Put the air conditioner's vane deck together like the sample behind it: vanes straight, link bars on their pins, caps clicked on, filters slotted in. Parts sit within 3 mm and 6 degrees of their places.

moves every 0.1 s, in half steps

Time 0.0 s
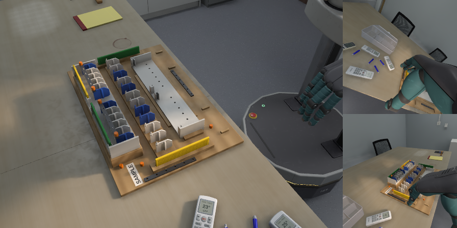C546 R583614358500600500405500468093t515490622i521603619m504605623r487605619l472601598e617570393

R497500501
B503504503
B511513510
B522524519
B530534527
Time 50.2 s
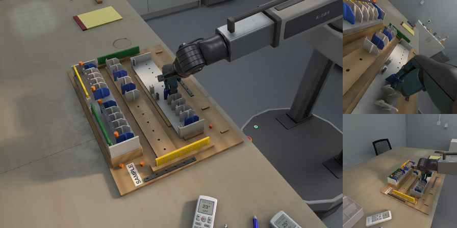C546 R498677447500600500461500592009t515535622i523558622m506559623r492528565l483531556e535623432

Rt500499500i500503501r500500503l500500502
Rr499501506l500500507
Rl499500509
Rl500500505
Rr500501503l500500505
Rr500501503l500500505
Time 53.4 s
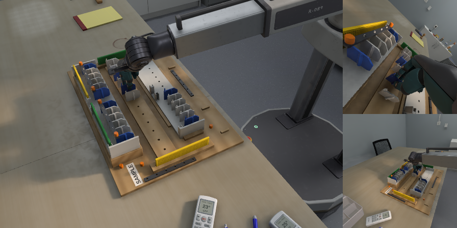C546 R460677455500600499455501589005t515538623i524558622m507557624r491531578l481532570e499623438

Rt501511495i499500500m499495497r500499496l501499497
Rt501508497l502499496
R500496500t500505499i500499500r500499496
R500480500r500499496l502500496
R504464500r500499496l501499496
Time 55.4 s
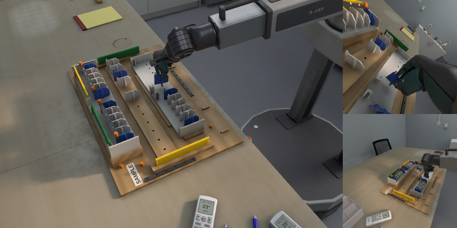C546 R490673462499600502456498590003t515540622i523559622m506556623r492529565l483531557e530620444

R501500498504492500500r500501500l501500503
R501502496504486500500t499505498r499500501
R501504498506482500500
R501504498506482500500
R501506498
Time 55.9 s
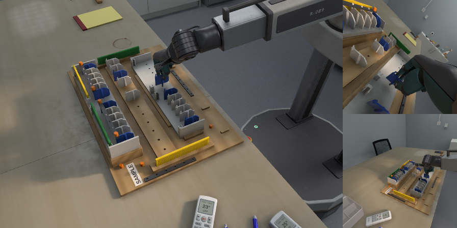C546 R491674462498600507445493583004t515540622i523559622m507557623r492529567l483530559e533622444

R500508500502496501500
R497510501
R498510499
R498510499
R500510500
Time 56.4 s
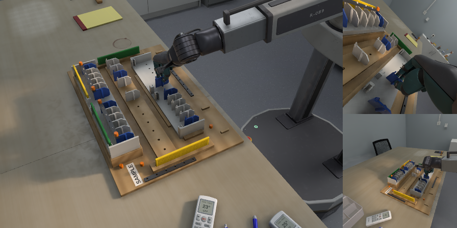C546 R491676462498600508444493582004t515540622i523559622m507557623r492529567l483530559e534624444

R499508502
hold
hold
R498500499
Rt499503499r500501500l500500501
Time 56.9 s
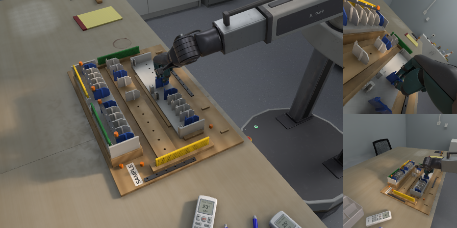C546 R491677462498600508444493582003t515540622i523559622m507557623r492529567l483530559e534625444

Rt500501500i500499500m500499500r500501500
Rt500499500i500501500m500501500r500500499l501500500
Rr500499500l501500500
Rt500499500m500501500
Rt500499500i500502500m500501500
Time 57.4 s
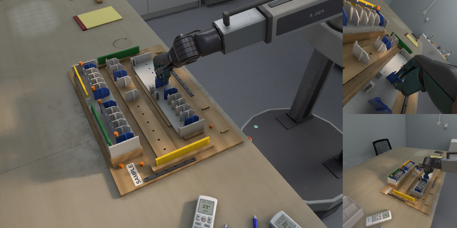C546 R491677462498600508444493582006t515538622i523560622m507558623r492529567l483530559e534625444

Rt500499500m500502500r500500499
Ri500501500
Rt500498500i500499500m500502500r500501502l500500502
Rr499502505l500501506
Rt500498500r499501505l500501505
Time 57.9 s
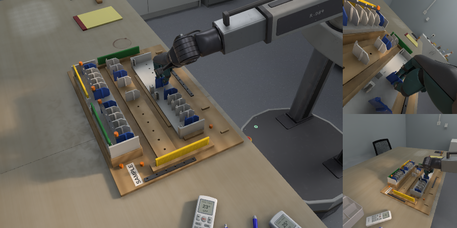C546 R491677462498600508444493582010t515536622i523561622m507560623r492530570l482530562e534625444

Rr499502504l500500505
Rr500501503l500500505
Rr500501503
hold
R500498500r500500502l501501502
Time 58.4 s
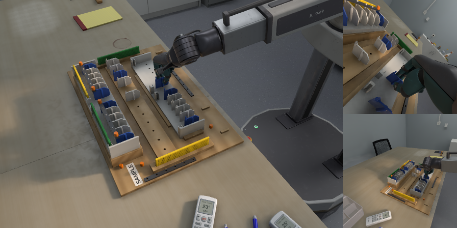C546 R491677462498600508444493582011t515535622i523560622m507561623r491532576l482531568e534625444

R500480500
R494460498498502499500
R474454484496504499500l500501501
R448458468496508499500
R425476453494510498500l500501501
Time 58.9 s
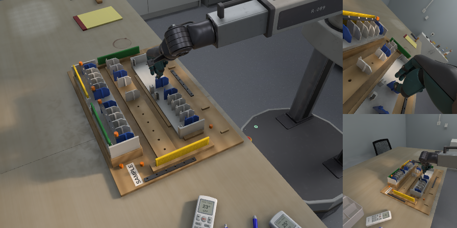C546 R484667458499600505447495585011t515535622i523560622m507561623r491532578l482532569e528617441

R417494448494510498500l500501501
R415502447494510500500
R422508452494508500500
R444526467494506500500
R470544483496506499500
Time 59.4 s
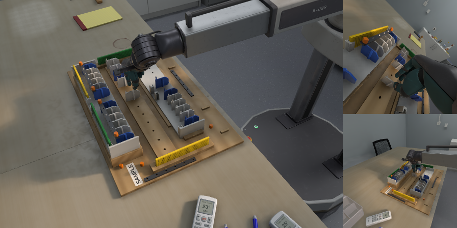C546 R465671446501600500454500589011t515535622i523560622m507561623r491532578l482532570e505617431

R489546494
R498536499
R502520501
hold
hold
hold
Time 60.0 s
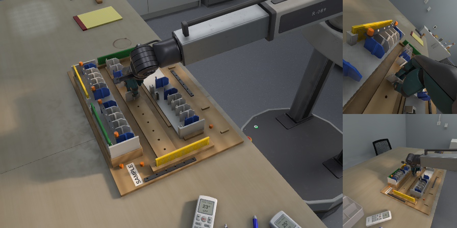C546 R465677445501600500455500589011t515535622i523560622m507561623r491532578l482532570e504624430

R497500501t500504500i501497499m500495499
Rt500505500i501496499m500494499
Rt500505500i500498500m500494500
Rt501500500i500501501m499500500
Rt500499499
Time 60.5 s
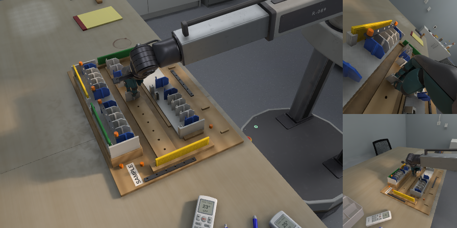C546 R465677446501600500455500589006t515537623i524558622m506557624r491532578l482532570e503624430

Ri500497499
Ri500495499
hold
Ri500497499
Rt501504499i499500500m500498499
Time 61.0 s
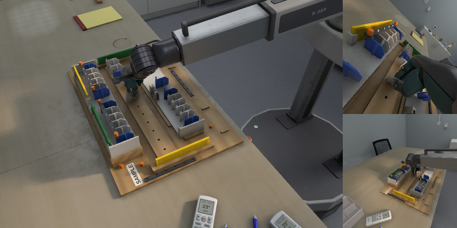C546 R465677446501600500455500589005t515536622i524554621m506557623r491532578l482532570e503624430

Rt501509497i499499499m500496498r500499497l501499498
Rt501510497i499498499m500495498r500499496l502499496
R500486500i499496499r500499496
R500464500t501507498r500499496l502500496
R508442507i499495499r500499496l501499496
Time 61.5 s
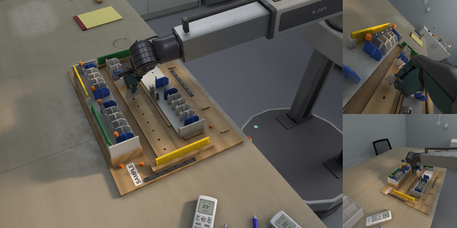C546 R465672446501600500455501589003t515538622i523555621m506556623r492530573l483531564e504621430

R521428523r500499496l501499496
R539438544501500503500i499497499r500499496l501499496
R559468566t501508497r500499496l501500497
R572492577502502501500r500499496l500500497
R575504581504502501500r500499496
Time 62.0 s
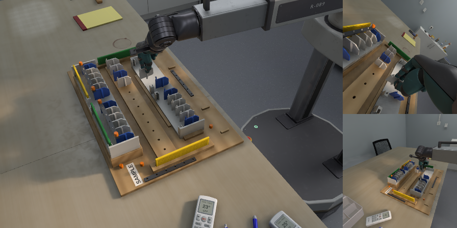C546 R479662461499600501455499589003t515538622i523554621m506556623r492529568l483530559e517611441

R561520565i500497499r500500496l500501498
R541540545
R521550525503500499500
R507548509r500500497
R500532500
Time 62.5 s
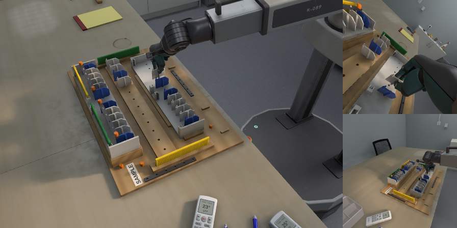C546 R487672469499600502455497589003t515538622i524555621m506556623r492529565l483531556e527619450

R498514499
hold
hold
R498500499
R498502499498506499500
R498504499496514499500
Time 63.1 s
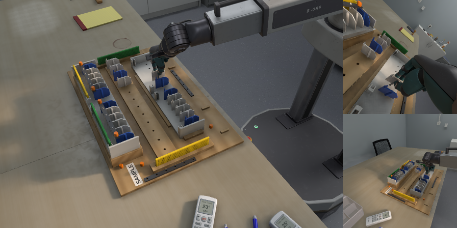C546 R487673469499600502457498590003t515538622i524555621m506556623r492529564l483531556e527620450

R497506501496514499500
R499508502
R500510500
R500510500
R497510501
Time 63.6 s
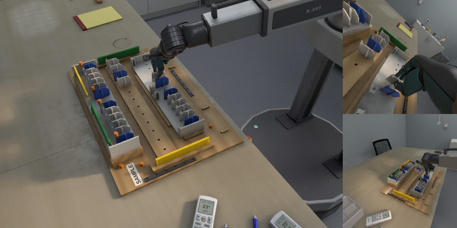C546 R487675469499600500462499593003t515538622i524555621m506556623r492529564l483531556e525622450

R497510501
R497508501
R499504502
hold
hold
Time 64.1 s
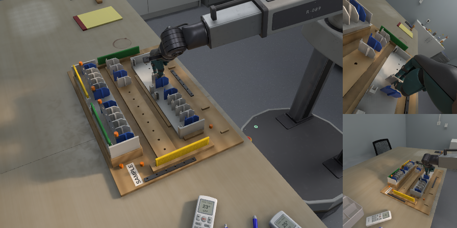C546 R487677469499600500462499593003t515538622i524555621m506556623r492529564l483531556e525623450

hold
Rt500504499i500498500m500498500r500500499
Rt501500500i500499500m500499500r499500500
Rt500499500i500501500m500501500r499500500
Rr500500499
Rt500499499i500502500m500502499r500500499
Rt500499500
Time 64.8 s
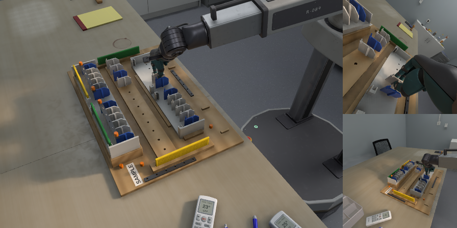C546 R487677469499600500462499593006t515536622i524556622m506558623r492529564l483531556e525623450

Rt500498500i500502501m500502500
Rt500499500i500503500r500500503l500500502
Rl500500508
Ri500502500m500501500r500501508l500500506
Rl500501508
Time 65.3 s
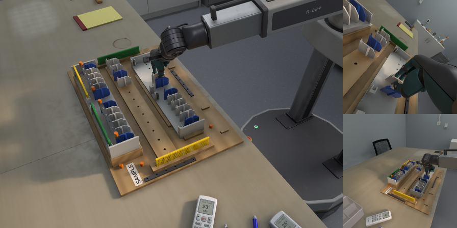C546 R487677470499600500462499593010t515535621i524559622m506560623r492529570l483531562e525623450

Rl500501505
Rr499501503l499501504
R498490499r499501503l500501502
R498468499r500501503l500501502
R482454498498498499500r500501503l500501502
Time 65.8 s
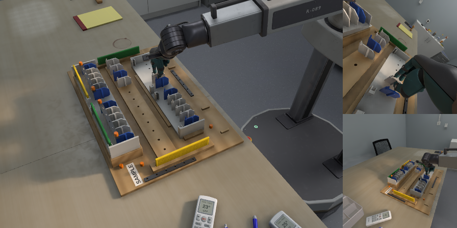C546 R487674469499600500462499593010t515535621i524560622m506560623r491530576l482532567e525620450

R454456492498496499500
R424468487500494500500l500500503
R404486484500494500500
R399498484500494500500l501500501
R399504484500492500500
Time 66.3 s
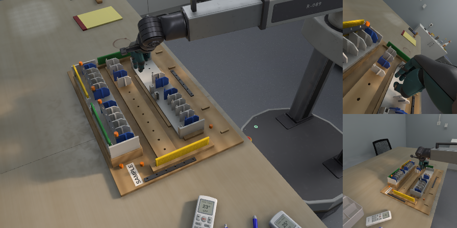C546 R467667466500600500458500591010t515535621i524560622m506560623r491531579l482533570e506615448

R420516486500494500500
R450536490500496500500
R476548495499496502500
R492542499
R498528499
